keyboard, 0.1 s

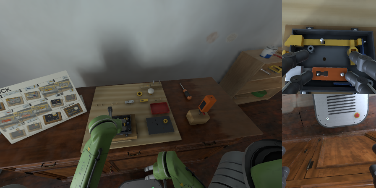R 102 715 84, 0 100 0, -100 0 -3, 126, tips 18 -74 147, 18 74 147, -18 74 147, -18 -74 147. L -141 560 284, -6 87 50, 99 0 12, 60, tips 18 38 147, 18 -38 146, -18 -33 148, -18 35 148. Base. Camera 1600, 0 73 68, 100 0 0

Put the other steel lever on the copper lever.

L> r6 w5 x1
